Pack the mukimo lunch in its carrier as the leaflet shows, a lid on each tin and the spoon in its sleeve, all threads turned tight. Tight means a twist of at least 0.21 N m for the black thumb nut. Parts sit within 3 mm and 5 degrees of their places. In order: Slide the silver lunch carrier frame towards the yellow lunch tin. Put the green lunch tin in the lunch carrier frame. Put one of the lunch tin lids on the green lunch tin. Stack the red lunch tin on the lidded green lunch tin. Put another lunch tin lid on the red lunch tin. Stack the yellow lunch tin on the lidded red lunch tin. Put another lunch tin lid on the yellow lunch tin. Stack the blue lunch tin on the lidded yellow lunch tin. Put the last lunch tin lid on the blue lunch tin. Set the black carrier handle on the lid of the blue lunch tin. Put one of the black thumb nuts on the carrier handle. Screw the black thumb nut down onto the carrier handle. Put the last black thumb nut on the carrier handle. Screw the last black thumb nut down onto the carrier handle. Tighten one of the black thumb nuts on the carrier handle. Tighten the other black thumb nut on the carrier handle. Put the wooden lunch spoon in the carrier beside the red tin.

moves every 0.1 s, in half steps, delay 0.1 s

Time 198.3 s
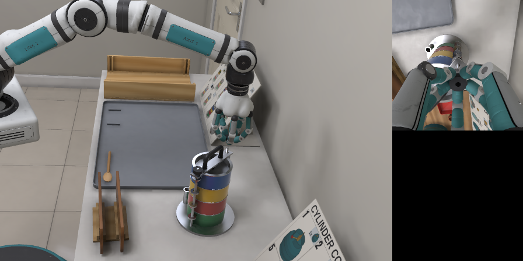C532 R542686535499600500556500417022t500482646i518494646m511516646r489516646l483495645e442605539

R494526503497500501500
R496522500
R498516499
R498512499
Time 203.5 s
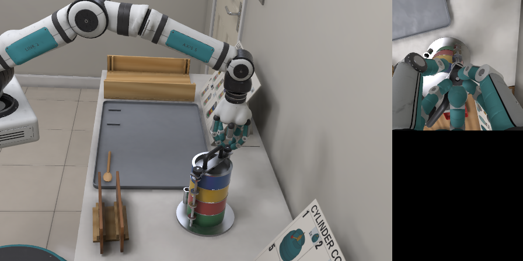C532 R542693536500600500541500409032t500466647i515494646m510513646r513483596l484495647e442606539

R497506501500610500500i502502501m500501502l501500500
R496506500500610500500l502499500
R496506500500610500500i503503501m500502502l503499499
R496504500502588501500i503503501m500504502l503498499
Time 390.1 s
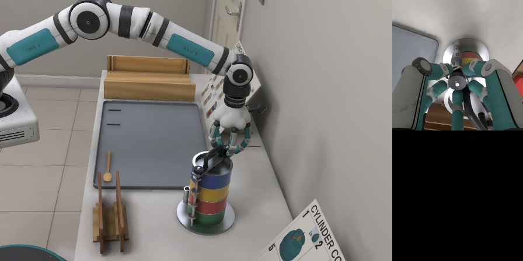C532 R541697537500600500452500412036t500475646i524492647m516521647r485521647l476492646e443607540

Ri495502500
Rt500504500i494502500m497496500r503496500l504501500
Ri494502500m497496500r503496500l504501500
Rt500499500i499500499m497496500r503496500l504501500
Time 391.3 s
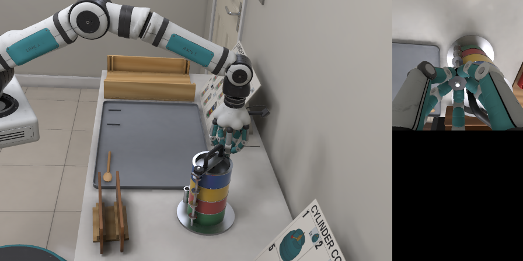C532 R541697537500600500431500427020t500482646i516491647m513512646r491516646l483497645e443607540

R498496499
Rt500525483i464520467m473473470l535503473
hold
R498494499i464521467m473474470l536502473
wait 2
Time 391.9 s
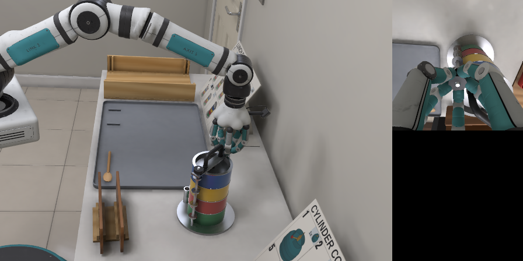C532 R541697537500600500431500428019t500482645i516491646m512512646r491515646l483497645e443607540

Ri465522467m473474470r520467469l536501473
hold
hold
Ri465522466m473474470l536501472
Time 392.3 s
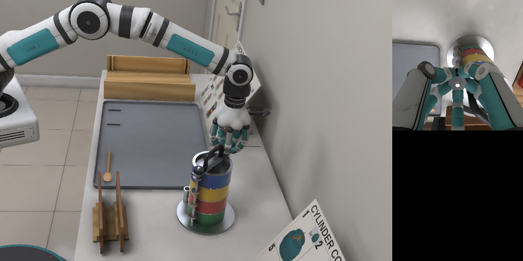C532 R542697537500600500431500428019t500482645i516492647m511513646r490515646l483496645e443607540

hold
hold
hold
hold
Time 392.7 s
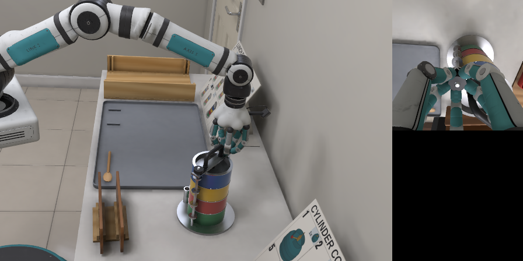C532 R542697537500600500431500428020t500482645i517494646m509515646r486512646l483494645e443607540

Ri465519467m477471471r527472469l536504473
hold
Rt500515491i476510483m486480485r518481484l524504486
R496494500500504500500t500503499i495502498m497496498r504496498l505501498
Rt500499500i501500500m500501500r499500500l500499500
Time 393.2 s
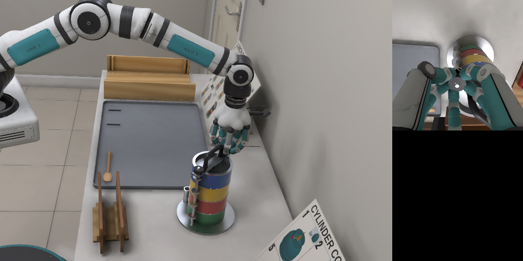C532 R542697537500600500431500428020t500482645i516496646m508516646r484510646l482493646e443607540

R496494500500500500500
Rt500500499m500501499r500500499l500499499
Rt500500499i500501499r500501499
R497498501500502500500t500497499i503500499m502503499r498503499l497499499
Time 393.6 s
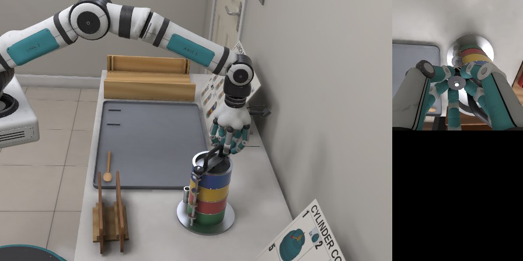C532 R542697537500600500430500428025t500479646i519494647m509517646r482511646l480493647e443607540

Rt500495500i506498499m505505500r499508500l495499500
R497498501500492500500t500494501i507498500m505504501r501508501
R497498501500478500500t500497501i504498501m504502501r502506501
R497498501500468500500t500500501r502503501
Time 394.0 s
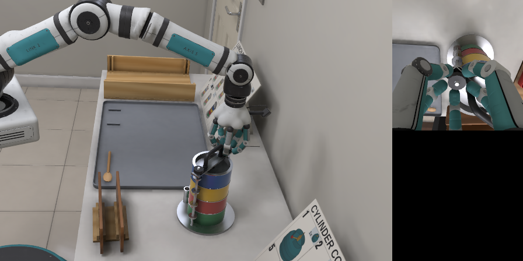C532 R542696537500600500431500427034t500475646i523493646m512521646r482518646l476492646e443607540

R497498501500464500500m502500500
R497498501500470500500r501501500
R497498501500484500500
hold
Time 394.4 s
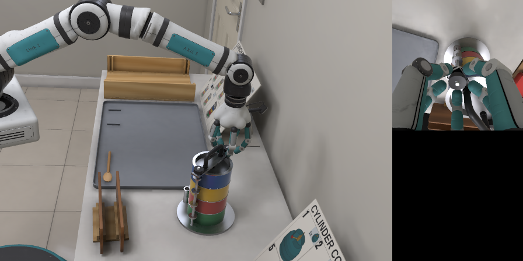C532 R542696537500600500450500413036t500474647i525492647m515521646r484521647l475491646e443607540

hold
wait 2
R497500498
hold
R497498501
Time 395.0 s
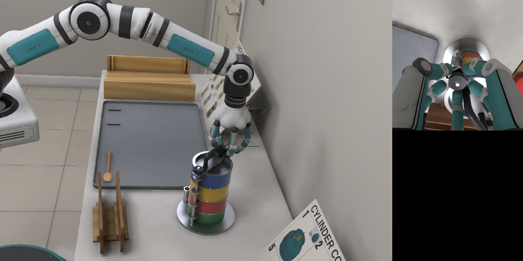C532 R541697537500600500452500412036t500474647i525492647m515521646r485521647l475491646e443607540

hold
hold
R497498501501498498500t500501500i498500500r501499500
Rt500505500i495501500m498497500r503496500l503502500
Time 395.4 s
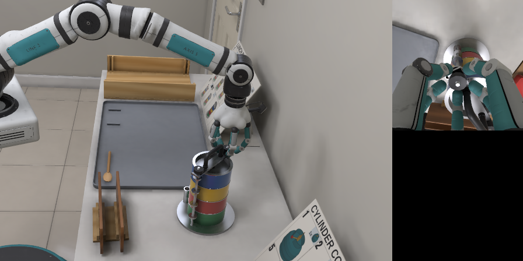C532 R542697537500600500452500412036t500475647i525492647m515521646r485521647l475491646e443607540

Rt500505500i494502500l504502500
R498498499500502500500t500505500i494502500m497496500r503496500
R498498499500500500500t500505500i494502500m497496500r503496500l504501500
R497498501500500500500i494502499m497496500r503496500l504501500
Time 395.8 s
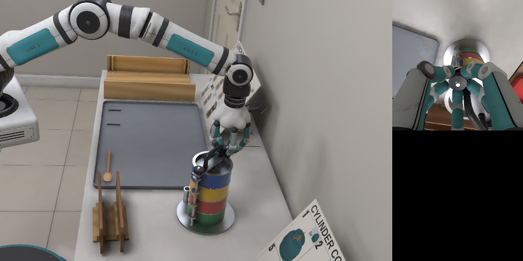C532 R542697537500600500452500412026t500480647i519494647m513518646r488517647l479493646e443607540

R497498501500514500500t500500499i499500499m497496500r501499500l504501500
R497498501500530500500m500500499l505502500
R497498501500538500500t500504498i496502498m498498498r502497498l501500499
R497498501500536500500t500515493i481507490m489486490r510484490l515504491
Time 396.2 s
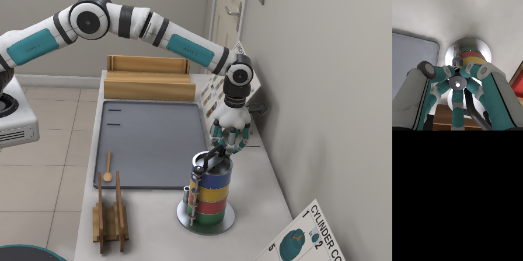C532 R542697537500600500440500420025t500479647i519493647m513517647r489517647l482494647e443607540

R498498499500522500500t500523488i470511480m482476482r516475481l525507482
Rt500524486i469512477m481475479r517471477l528508480
Rt500525484i467514475m480473477r518469474l531508478
Rt500527481i465515471m479471473r520466470l534508473
Rt500529480i464516469m479470472r520465468l535509472
hold
Rr519465468
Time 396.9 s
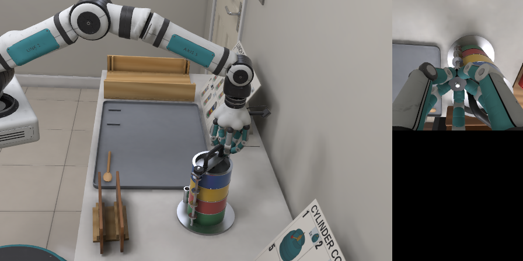C532 R542697537500600500430500428020t500483646i515493646m510515646r491516646l483495645e443607540

hold
hold
Ri465517469r519464468l535508471
hold
hold
hold
Ri465518469r518463468l535508472
hold
hold
hold
Ri466519469r517463468
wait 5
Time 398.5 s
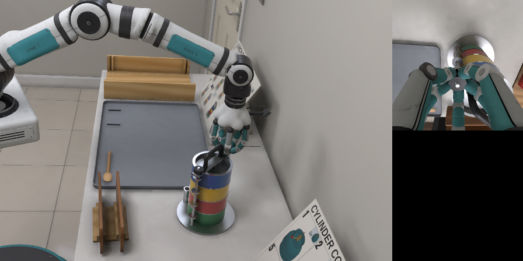C532 R542697537500600500431500428020t500482646i516494646m510515646r490516647l483495645e443607540

Ri466520469m480470473r516462467l536507471
hold
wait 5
R495496501500502500500t500515492i480510487m489483489r511480487l520505488
R495496501500504500500t500499500i499500500m500499500r500499500l501500500
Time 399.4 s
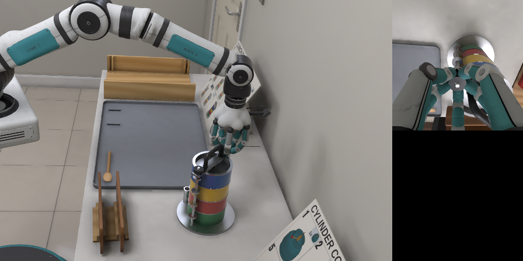C532 R542697537500600500431500428020t500482646i516494646m510515646r490516647l483494645e443607540

R496496500500502500500i501500500m500501500r499500500l499500500
hold
R497498501t500501499i500501499m499500499r499500499l500500499
Rt500500499i500501499m500500499l500500499
Rt500496499i504500499m502503499r496503499l496498499
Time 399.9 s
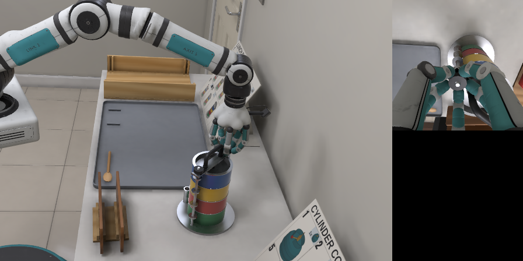C532 R542697537500600500430500429025t500479647i518492647m512517646r489518647l481494646e443607540

R497498501500496500500t500494499i508500499m504506499r495505499l493497500
R497498501498484499500t500494500i508500499m504505500r496504500l494498501
R497498501498470499500t500497500i504500500m502503501r498502500l497499501
R497496501500464500500t500500501m501500501l500500501
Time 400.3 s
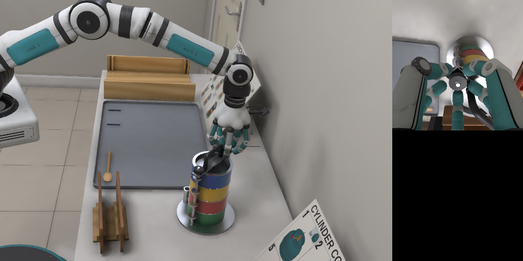C532 R541697537500600500436500423037t500473646i525492646m515521645r485522646l475492646e443607540

R498498499500466500500
R498498499500480500500t500501500
hold
hold
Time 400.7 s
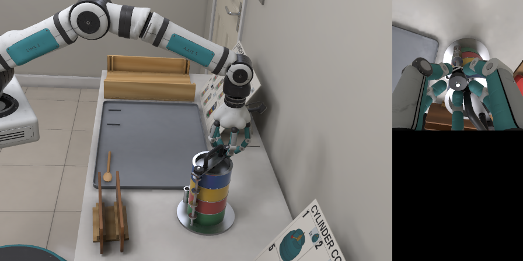C532 R542697537500600500452500412037t500474647i525492646m516521646r485522646l475492647e443607540

hold
R498498499500498500500t500503500i497500500m498498500r501498500l503501500
Rt500505500i496501500m497497500r502497500l505502500
Ri496501500m497497500
R497498501500502500500t500505500i496501500m497496500r502497500l505502500
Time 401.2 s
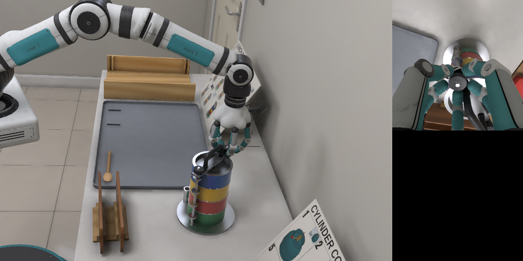C532 R542697537500600500453500412031t500478647i523493646m514519646r486520646l478493647e443607540

Rt500505500i496501500m498496500r502497500l505502500
Rt500505500i496501500m498496500r502497501l505502500
R496498500501514498500t500499499i496502500m500500499r502497500l500500499
R497498498501530498500t500499499i500501500m500500499r503496500
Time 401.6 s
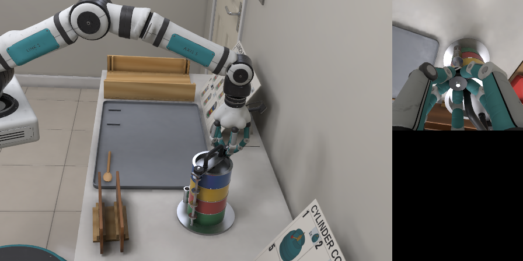C532 R542697537500600500451500413025t500481647i519494647m513517647r488517647l481494648e443607540

R498498499500536500500t500508497i493503496m494492496r504494496l510503495
R497498501500534500500t500520490i478507486m485480486r512482487l525507486
R497498501500522500500t500528483i467511475m479471476r518473476l535510475
Rt500524485i471510479m481475479r514475480l530507480
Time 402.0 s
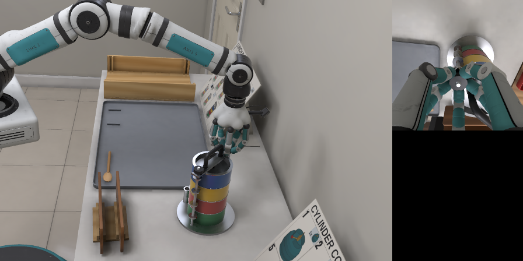C532 R541697537500600500431500427022t500482647i518493646m512515646r491517646l484496646e443607540

Rt500526483i469512476m479473476r514472478l532507477
Rt500528481i466513472m478470472r516469474l535508473
R498496499t500529479i465513470m477469470r516468472l536508471
hold
Ri466514471
Rt500529480r516467472l537508471
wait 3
Rr515467472l537507471
hold
hold
Ri466515471r514466472
hold
hold
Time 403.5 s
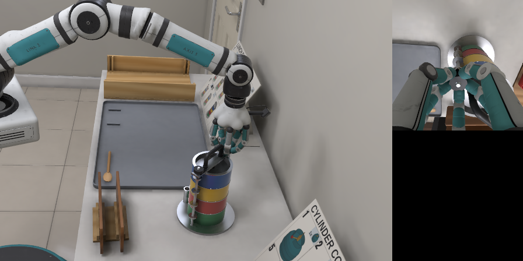C532 R542697537500600500431500428020t500482646i517494646m511515646r491516646l484496646e443607540

hold
Rm478468470r514466472l537506472
Rt501527483i469513475m480471474r516469474l534507476
R498496499500502500500t500513493i485507491m490485490r507485491l517503491
R498496499500504500500t500500499i500501500m500500501r500500501l500501500
Rt500500499i501500500m500501500r499500500l500500499
R497498501498500499500t500500499r500500499l500500499
Rt500500499i500500499m500500499r500500499l501499499
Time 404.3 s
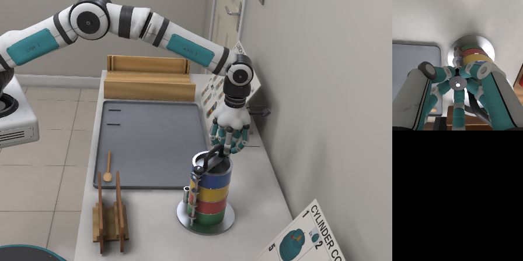C532 R542697537500600500430500429024t500480647i518493647m512516647r490518647l481496647e443607540

R497498501500502500500t500499499i501500499m501501499r499501499l500499499
Rt500494500i505499500m503504500r496503500l495497500
R497498498500498500500t500493500i507499500m504506500r494504500l493496500
R497498498500486500500t500496500i505499500m503504500l494497500
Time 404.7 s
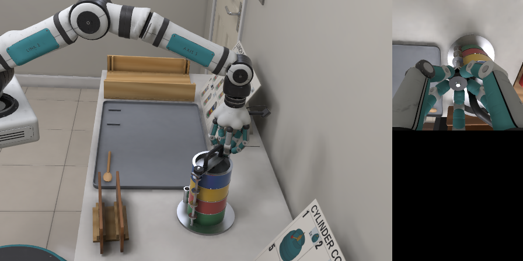C532 R542697537500600500429500429028t500478646i520492646m513518646r489519646l480495646e443607540

R497498501500472500500t500499500i502500500m501501500r498501500l497499500
R497498501500466500500
R497498501500466500500
R498496499500476500500
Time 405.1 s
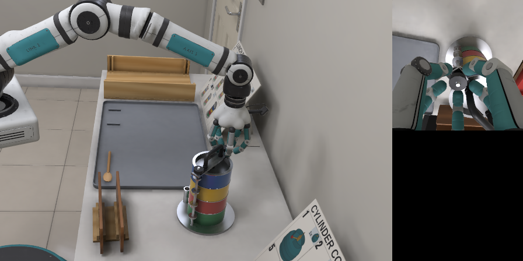C532 R542697537500600500442500418037t500474646i525492646m516521646r485522646l475492646e443607540

R498496499500488500500
R497498501
hold
Ri501500500r499500500
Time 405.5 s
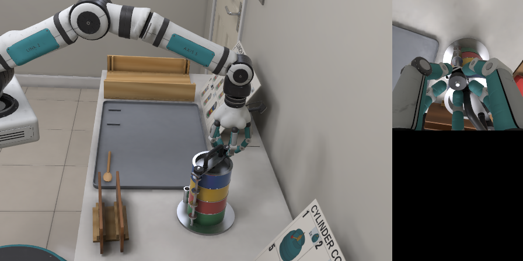C532 R542697537500600500452500412037t500474646i525492646m516521646r485522646l475492646e443607540

Rt500504500i497501500m498498500r501497500l503501500
R498498499500498500500m497497500l504501500
Rt500504500m497497500r502497500l504501500
R497498501500502500500t500504500i496501500m497496500r502497500l504501500
Rt500504500r502497500l504501500
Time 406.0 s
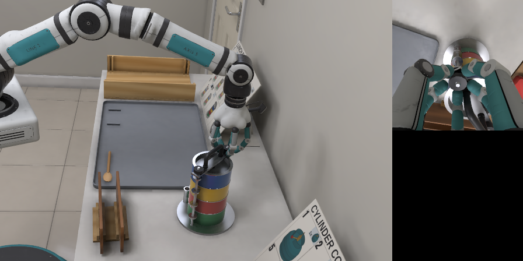C532 R542697537500600500453500412030t500478646i522493646m513519646r486519646l478493646e443607540

R497496501501500498500t500504500i496501500m497496500r502497500l504501500
R498498499501508498500i496501500m500500499r502497500l504501500
R497498498500526500500t500499500i496501500m500500499r503497500l501500500
R497498501500536500500t500507496i491503495m493490494r506493495l510503494
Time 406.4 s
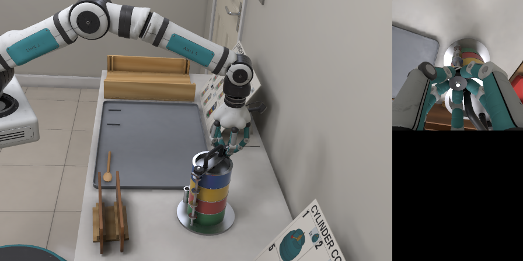C532 R542697537500600500450500413025t500481647i519493647m513517647r488517646l481494647e443607540

R497498501500536500500t500519489i478509485m483478485r513481485l524508484
R498498499500526500500t500528481i467513472m477469473r519471473l534511473
Rt500529480i466514471m477469471r518469472l535510472
Rt500528481l534508472
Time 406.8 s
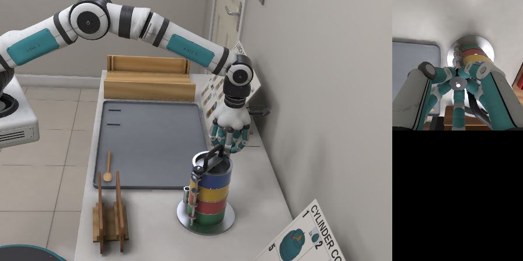C532 R542697537500600500431500427021t500482646i516492645m512515646r492516645l484496645e443607540

Ri468515473r516468473
Rl535508473
Ri468516473r515468473
hold
R497494498
Ri469517473m478470472r515467473l535507473
hold
hold
Rr514467473
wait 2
Ri469518472m478471472r513466472l535506472
hold
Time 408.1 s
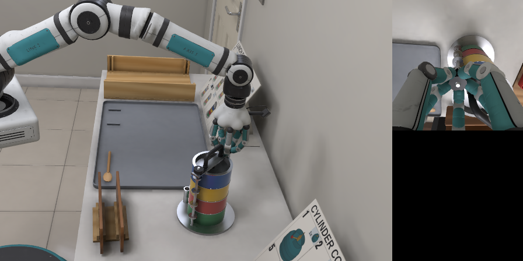C532 R542697537500600500431500428020t500482646i516492645m511515646r491516645l484495645e443607540

hold
hold
hold
hold
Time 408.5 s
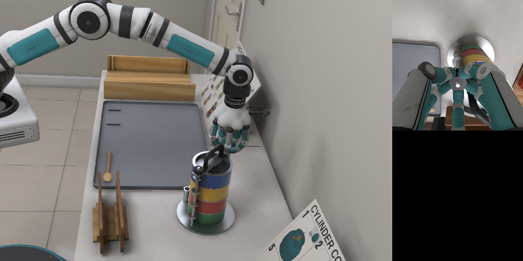C532 R542697537500600500431500428020t500482646i516493645m511515646r491515645l484494645e443607540

Ri469519472m479470473r513466472
Rt500522486i474511481m483476481r514474480l528506481
R498494499500504500500t500508496i491505495m494491495r504490495l510502495
Rt500499500i500499500m501499500r501501500l500501500
